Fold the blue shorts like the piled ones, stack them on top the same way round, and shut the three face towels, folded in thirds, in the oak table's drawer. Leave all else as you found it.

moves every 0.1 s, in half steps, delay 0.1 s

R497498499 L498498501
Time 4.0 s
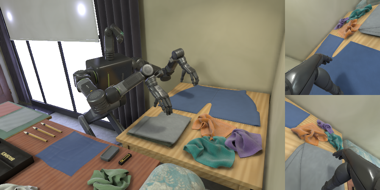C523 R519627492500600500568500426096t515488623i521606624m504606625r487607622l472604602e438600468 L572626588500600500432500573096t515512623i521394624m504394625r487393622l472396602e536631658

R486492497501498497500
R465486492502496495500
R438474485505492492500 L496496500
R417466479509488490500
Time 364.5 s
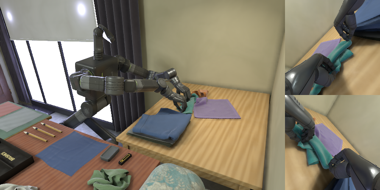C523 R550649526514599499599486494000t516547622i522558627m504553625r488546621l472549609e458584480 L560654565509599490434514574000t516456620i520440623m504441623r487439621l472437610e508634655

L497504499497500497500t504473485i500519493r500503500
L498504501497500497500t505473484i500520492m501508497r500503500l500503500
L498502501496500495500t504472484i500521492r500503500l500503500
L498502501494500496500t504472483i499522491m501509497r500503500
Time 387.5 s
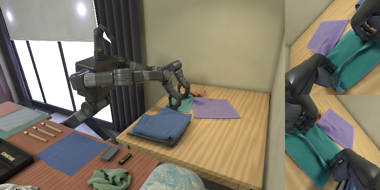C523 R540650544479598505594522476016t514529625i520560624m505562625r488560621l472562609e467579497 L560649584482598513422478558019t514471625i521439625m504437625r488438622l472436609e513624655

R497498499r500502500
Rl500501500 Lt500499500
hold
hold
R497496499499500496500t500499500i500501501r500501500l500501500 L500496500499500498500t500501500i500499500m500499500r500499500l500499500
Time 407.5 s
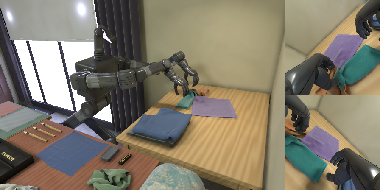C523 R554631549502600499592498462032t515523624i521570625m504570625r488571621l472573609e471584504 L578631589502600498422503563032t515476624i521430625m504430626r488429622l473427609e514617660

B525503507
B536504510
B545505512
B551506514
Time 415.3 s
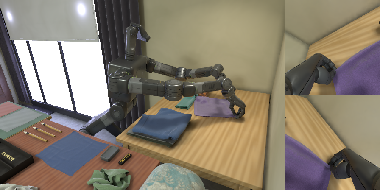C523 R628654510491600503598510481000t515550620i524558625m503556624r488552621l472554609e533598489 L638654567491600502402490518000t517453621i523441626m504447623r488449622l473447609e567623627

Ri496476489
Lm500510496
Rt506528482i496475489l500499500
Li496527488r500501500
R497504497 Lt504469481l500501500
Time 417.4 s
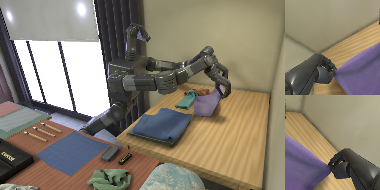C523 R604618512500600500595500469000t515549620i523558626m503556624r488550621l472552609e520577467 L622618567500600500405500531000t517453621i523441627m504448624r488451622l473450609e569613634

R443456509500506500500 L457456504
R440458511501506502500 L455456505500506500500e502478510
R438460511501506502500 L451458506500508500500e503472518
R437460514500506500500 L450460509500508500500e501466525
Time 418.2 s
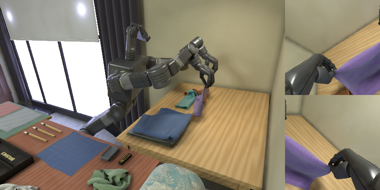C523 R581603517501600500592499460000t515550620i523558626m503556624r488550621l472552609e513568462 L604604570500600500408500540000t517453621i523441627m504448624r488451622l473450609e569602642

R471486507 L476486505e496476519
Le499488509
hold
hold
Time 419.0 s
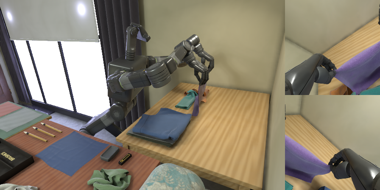C523 R576601519500600500591500459000t515550620i523558626m503556624r488550621l472552609e513567462 L600601571500600500409500542000t517453621i523441627m504448624r488451622l473450609e569598645

hold
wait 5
R500498500 L500498500 B499500500
R503498501 L504498500 B498500499
R507498502 L506498500 B496499498
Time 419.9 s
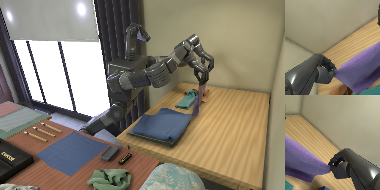C523 R577601519500600500591501458000t515550620i523558626m503556624r488550621l472552609e513568462 L600601571500600500409500542000t517453621i523441627m504448624r488451622l473450609e569598645

R509498501 L507496502500498500500 B495499498
R513498499 L509496501 B493499498
R515498501499498498500 L514496503 B492499497
R519498504 L517498504 B491499496
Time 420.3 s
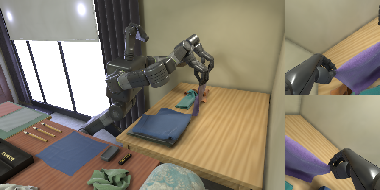C523 R576601519500600500591501458000t515550620i523558626m503556624r488550621l472552609e511568463 L600601571500600500409500541000t517453621i523441627m504448624r488451622l473450609e567598644

R521498505 L519498504499498498500 B491499496
R525498503500498500500 L521498505 B489499496
R529498504 L526498505 B488498495
R529496504500498500500 L524496506500498500500 B487498494
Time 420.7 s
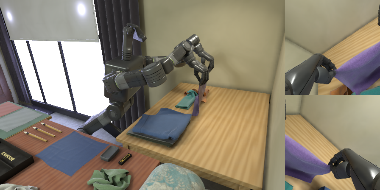C523 R577602519500600500591500458000t515550620i523558626m503556624r488550621l472552609e508568465 L600602571500600500409500542000t517453621i523441627m504448624r488451622l473450609e564598644

R529496504 L526496505 B486498494
R533498502500498500500 L530498505500496500500 B485498494
R536498503 L531498507 B484498494
R538498504499496498500 L533498507 B484498494
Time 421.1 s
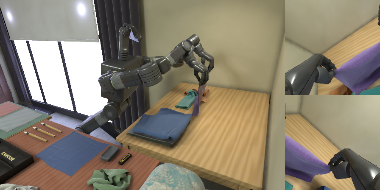C523 R576601518499600500591501458000t515550620i523558626m503556624r488550621l472552609e503568469 L600601570500600500409500542000t517453621i523441627m504448624r488451622l473450609e560598643

R538498504 L533498507499498498500 B483498493
R538496504 L534496506499496498500 B483498493
R540498504502498499500 L534498506 B483498493
R540498504 L534496506502496499500 B483498493
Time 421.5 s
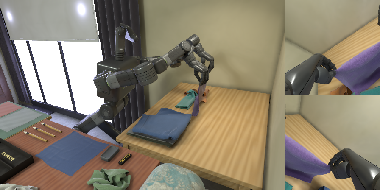C523 R576601518500600500591500458000t515550620i523558626m503556624r488550621l472552609e498569474 L600601570500600500409500542000t517453621i523441627m504448624r488451622l473450609e555597642

R543498505500496500500 L535498508 B482498493
R540498504 L535496508 B482498493
R538496504499496498500 L535496508499498498500 B483498493
R538498504 L534496506499496498500 B483498493
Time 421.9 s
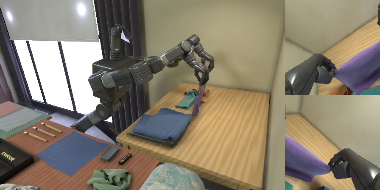C523 R576601518499600500591501458000t515550620i523558626m503556624r488550621l472552609e493569480 L600601570500600500409500542000t517453621i523441627m504448624r488451622l473450609e549596640

R540498504 L534498504 B483498493
R538498504499498498500 L533498507500498500500 B483498493
R536496505 L531496507500498500500 B484498493
R534498504499496498500 L530498505500496500500 B485498494
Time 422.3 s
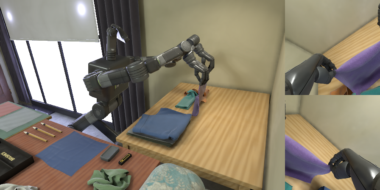C523 R577601518500600500591500458000t515550620i523558626m503556624r488550621l472552609e487570489 L600601570500600500409500542000t517453621i523441627m504448624r488451622l473450609e543595637

R533498502 L529498504 B485498494
R530498501502498499500 L527498504 B486498495
R529496504502498499500 L524496506499498498500 B487498495
R527496502 L523494504 B488498495
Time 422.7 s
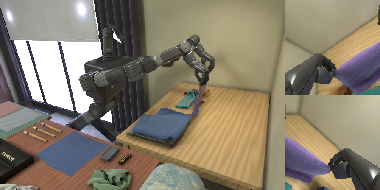C523 R577601518500600500591500458000t515550620i523558626m503556624r488550621l472552609e484570495 L600601570500600500409500542000t517453621i523441627m504448624r488451622l473450609e539594635

R525498503 L520498503 B489498495
R522498500499498498500 L519498504500498500500 B490499496
R518498502 L516498502 B491499497
R515498501 L514496503 B492499497
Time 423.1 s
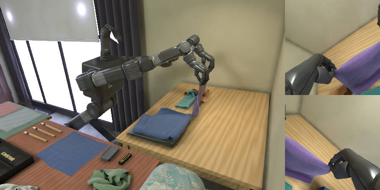C523 R577601518500600500591500458000t515550620i523558626m503556624r488550621l472552609e480571503 L600601570500600500409500542000t517453621i523441627m504448624r488451622l473450609e535592632

R511498502 L511496502 B493499497
R508498499 L507496502 B495500498
R506498500 L504498500502498499500 B497500499
L503498501 B498500499
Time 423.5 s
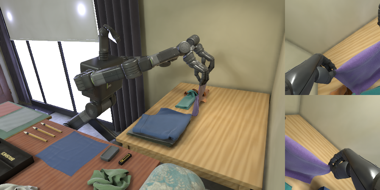C523 R577601518500600500591500458000t515550620i523558626m503556624r488550621l472552609e479571509 L600601570500600500409500542000t517453621i523441627m504448624r488451622l473450609e533592631

hold
R495496498500500500500
hold
hold
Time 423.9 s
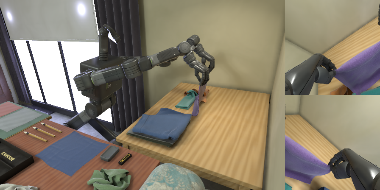C523 R577601518500600500591500458000t515550620i523558626m503556624r488550621l472552609e479571509 L600601570500600501409500542000t517453621i523441627m504448624r488451622l473450609e533591631

R496498500
hold
hold
hold
hold
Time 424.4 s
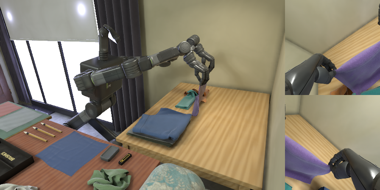C523 R577601518500600500591500458000t515550620i523558626m503556624r488550621l472552609e479571509 L600601570500600500409500542000t517453621i523441627m504448624r488451622l473450609e533591631

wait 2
R488488502500502500500 L494486500
R481478505 L489476504500502500500
R470466512500504500500 L481464507500506500500
R463462515500506500500 L476462511500506500500
R460464520 L473464513499506498500
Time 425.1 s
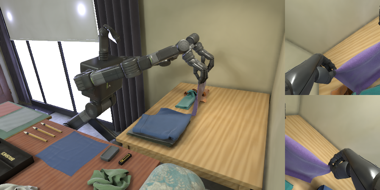C523 R574598519500600500590500457000t515550620i523558626m503556624r488550621l472552609e478569507 L599598571500600501410500543000t517453621i523441627m504448624r488451622l473450609e533590632

R456470519500504500500 L470468516
R453474523 L466474518500504500500
R451480523 L462480519
R449486524 L459486520
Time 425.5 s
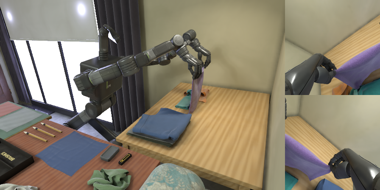C523 R566592524500600500589500454000t515550620i523558626m503556624r488550621l472552609e474564500 L593592574501600500411500546000t517453621i523441627m504448624r488451622l473450609e532589637

R450492526 L457492521500498500500
R450498526 L457498523
R450504526500498500500 L456504524501498502500
R452510525501498502500 L457510523501498502500
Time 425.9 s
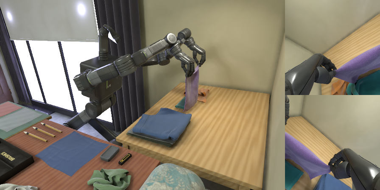C523 R558591528500600500589500454000t515550620i523558626m503556624r488550621l472552609e472563496 L586591578501600500411501546000t517453621i523441627m504448624r488451622l473450609e532591641

R455512522501498502500 L459512520501498502500
R459520520501498504500 L460520520501498502500
R462530519 L462528519501498504500
R465540520501498504500 L464538518e489522537
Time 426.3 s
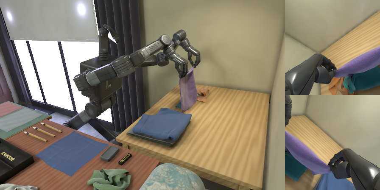C523 R550594533500600500589500455000t515550620i523558626m503556624r488550621l472552609e469563492 L579594582500600500410500544000t517453621i523441627m504448624r488451622l473450609e530595648

R468544517 L466542518501498504500
R467544515503498503500 L468544517
R468542517 L467544515501498504500
R468542517501498504500 L467540515
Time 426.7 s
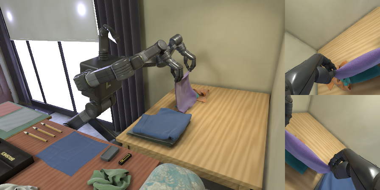C523 R544602537498600501590502456000t515550620i523558626m503556624r488550621l472552609e469567488 L573602586498600501410498543000t517453621i523441627m504448624r488451622l473450609e528599655

R468540517501498504500 L468538517501500504500
R468540517 L468538517501500504500
R468538517501500504500 L468540517501500504500
R467540515501498504500 L468540517501498504500
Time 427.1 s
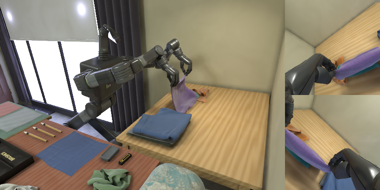C523 R538611540496600502590505457000t515550620i523558626m503556624r488550621l472552609e469570486 L567610589496600502410495543000t517453621i523441627m504448624r488451622l473450609e525604661

R469540514502498506500 L470540516501498504500
R469542514 L469540514501498504500
R470540516501500504500 L469540514503500503500
R468540517501500504500 L468540517502500506500
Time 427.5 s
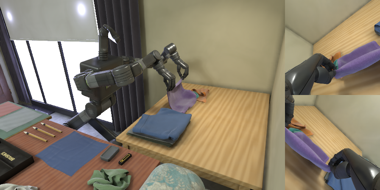C523 R532619543493600503591508458000t515550620i523558626m503556624r488550621l472552609e469574485 L561619593494600503409493542000t517453621i523441627m504448624r488451622l473450609e522607667

R468540517501500504500 L468540517502500506500
R468540517501500504500 L470540516
R470540516502500506500 L470538516503500503500
R470540516 L470538516503500503500
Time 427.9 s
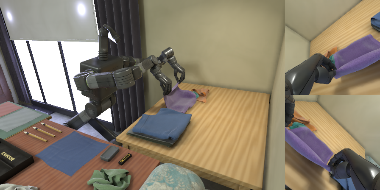C523 R526628547490599504590510459000t515550620i523558626m503556624r488550621l472552609e470578485 L555628596491599504409490541000t517453621i523441627m504448624r488451622l473450609e516610674

R469538514503500503500 L469538514502500506500
R473534513503500503500 L473534513
R478524511501500504500 L478524511501500504500
R487512505 L487512505
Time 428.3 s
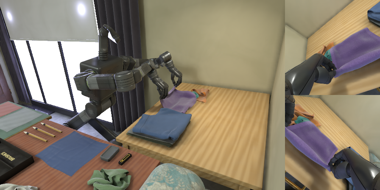C523 R521635550488599506590513459000t515550620i523558626m503556624r488550621l472552609e471581485 L550635599488599505410487541000t517453621i523441627m504448624r488451622l473450609e513611678

hold
R497498499 L497498499
hold
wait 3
L499498498
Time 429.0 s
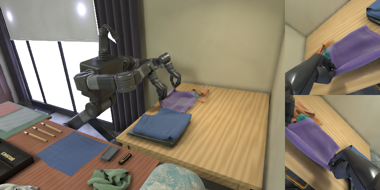C523 R520637551487599506590514459000t515550620i523558626m503556624r488550621l472552609e471582485 L549637600487599506410486541000t517453621i523441627m504448624r488451622l473450609e512611679

hold
hold
hold
R494508500 L494506502
R493518503 L493516503
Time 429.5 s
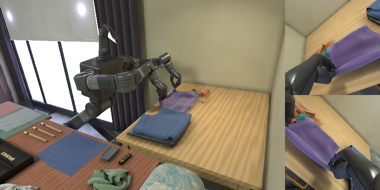C523 R520637551487599506590514459000t515550620i523558626m503556624r488550621l472552609e471582485 L549637600487599506410486541000t517453621i523441627m504448624r488451622l473450609e513611679

R494522502 L494520502
R501514497 L501514497
R515504488501502504500 L515502490501502502500
R527496481502502506500 L527496481501502504500e521502472
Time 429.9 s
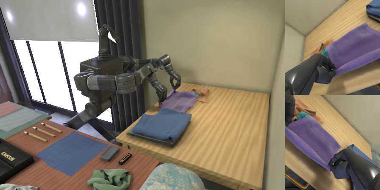C523 R520640551487599506590515459000t515550620i523558626m503556624r488550621l472552609e471584485 L549640600487599506410485541000t517453621i523441627m504448624r488451622l473450609e512612679

R534494478505504507500 L534494478503504507500
R534496478505502507500 L534496478505502507500
R533502479505502509500 L533502479505502509500
R531506479504502509500 L531506479505502509500
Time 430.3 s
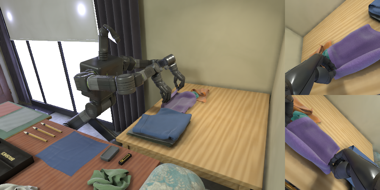C523 R527640547481598509588521458000t515550620i523558626m503556624r488550621l472552609e471585485 L556640596482598509412480542000t517453621i523441627m504448624r488451622l473450609e517613672

R529512480504502511500 L530512482504502511500
R528516483506502510500 L528514483504502511500
R524520484506502510500 L524520484506502510500
R522522485506502510500 L522522485506502510500
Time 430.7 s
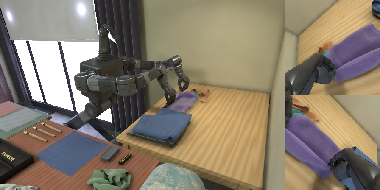C523 R532643543474596513586529458000t515550620i523558626m503556624r488550621l472552609e472588486 L562644593474596513414471543000t517453621i523441627m504448624r488451622l473450609e521615665

R516520487504500509500 L516520487505500509500
R512518491502500506500 L510516492503500507500
R505510496501500502500 L505508496
L499502498
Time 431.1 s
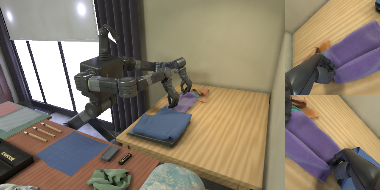C523 R535647542470594515584534458000t515550620i523558626m503556624r488550621l472552609e473590487 L564647591469594515416466542000t517453621i523441627m504448624r488451622l473450609e523616660

hold
hold
hold
hold
R499498498499500496500t505526484i496477489m502490495l500501500 L501496497499500496500t504471482i497526488m500510495l500499500
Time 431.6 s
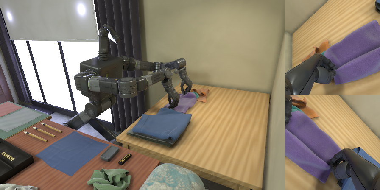C523 R535647542470594515584534458000t515550620i523558626m503556624r488550621l472552609e473590487 L564647591469594515416466542000t517453621i523441627m504448624r488451622l473450609e523616661

R501496497496500491500t503511495i497486494m501495498r500504500l500504500 L503494497496500491500t501485493i498517493m500504498r499496500l500496500
R504496494494500485500t500489503i497500499m500504500r500509500l500510500 L505492496493500483500t499508501i499501497m500493500r500489500l499490500
R506494493491500482500t500486504i497500499m500502500r500508500l500506500 L507492495490500480500t498510503i499502499m501495501r500492500l501494500
R508494493489500478500t500477505i498505499m501508501r500510500l500508500 L509492495489500478500t498519504i497497499m501490501r500491500l500491500
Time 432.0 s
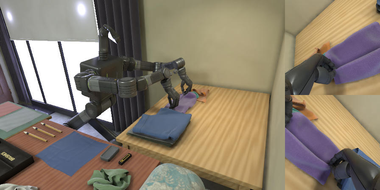C523 R536647541476596512586527457000t515547621i522560626m503558625r488556621l472559609e473590486 L566647590476596512414473543000t517455621i523440626m504444624r488445622l472443609e522616662

R510494494489500478500t500484503i499502499m501503500r500503500l500503500 L510492494489500478500t498514503i498499500m501494501r500496500l500495500
R509496495489500478500t500489501i500507500m500507500r500507500l500508500 L508490493489500478500t500511500i499493499m500492500r500492500l499491500
R507492495490500480500t500491500i500510501m500509500r500510500l500510500 L507486495490500480500t500510500i500489500m500490500r500490500l500488500
R502482499491502482500m500509500r500510500l500510500 L504480499492500484500i501489500m499491500r500490500
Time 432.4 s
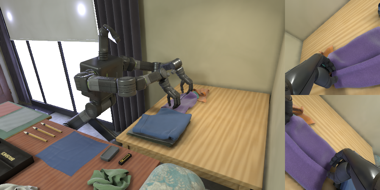C523 R539646540492600504589509456026t515525625i521567625m504567625r488567621l472568609e472588486 L569645589492600504411491545025t515474624i520435625m504433625r488434622l472432609e519617667

R500470500495502487500i500506500l500507500 L500470500493502488500t500505500r500493500l500493500
R496466501496502489500 L496468501496502489500m500498500
R496466501496502491500t500500499i500500499l500501500 L494470502496502489500i500500501r500499500l500499500
R490474506495504491500t500501500e501494504 L490478502496502489500i500501500
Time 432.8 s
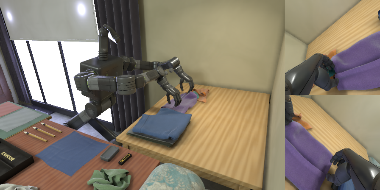C523 R540642540499600501589501454036t515521625i521572625m504572625r488573621l472575609e472586485 L569641589499600501411498546036t515478624i521428625m504428625r488427622l472425609e518616669

R485482510495502491500i500499500m500499500r500499500l500499500 L486484508495502491500t500499500m500501500r500501500l500501500
R472490515495502491500 L477488513495502491500
R468490517496502491500l500499500 L472490515495502491500r500502500l500502500
R467492519497502493500 L470492516497502493500r500501500l500501500
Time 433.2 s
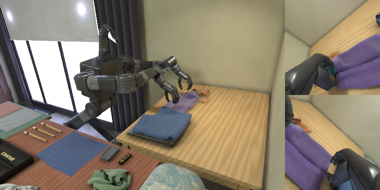C523 R536638542506600497588494453034t515522625i521571625m504571625r488572621l472574609e472584486 L566638591506600497412507547034t515478624i521429625m504429625r488429622l473426609e515615675

R472496515498502494500 L475494512498502494500
R482498509499500496500 L483496507
hold
hold
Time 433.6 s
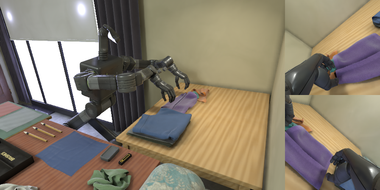C523 R533638545509600496588491453034t515522625i521571625m504571625r488572621l472574609e472584487 L563638593508600496412509547034t515478624i521429625m504429625r488429622l473427609e512614678

hold
hold
R491504504 L494504500500502500500
R486512508 L491512499499504498500
